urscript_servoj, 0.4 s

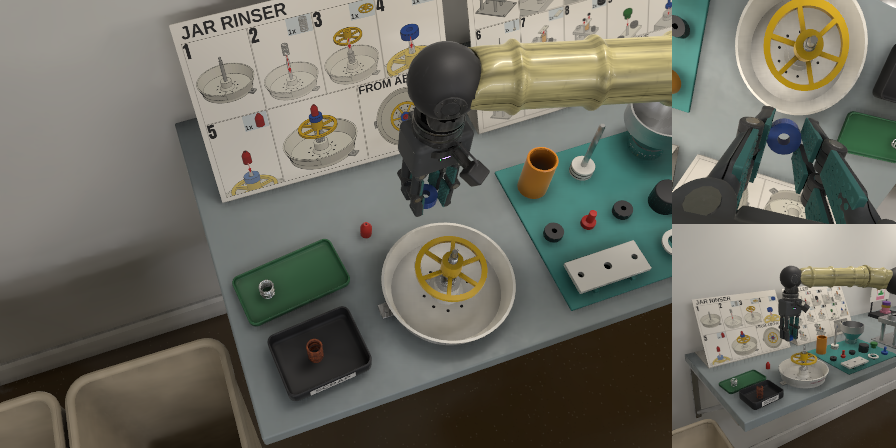R joints 115 26 79 86 -68 -91 -108, 792 -20 153, 1 0 -100, 22 97 1, 30. Torso joints 431. Camera 416 369 975, 43 -27 -86, -57 -82 -3
servoj([2.0039, 0.4467, 1.3818, 1.5072, -1.1922, -1.5940, -1.8883])
rq_move(186)
set_torso([0.431])

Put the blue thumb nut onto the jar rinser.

servoj([2.0293, 0.4787, 1.4405, 1.6444, -1.1575, -1.6229, -2.0502])
rq_move(199)
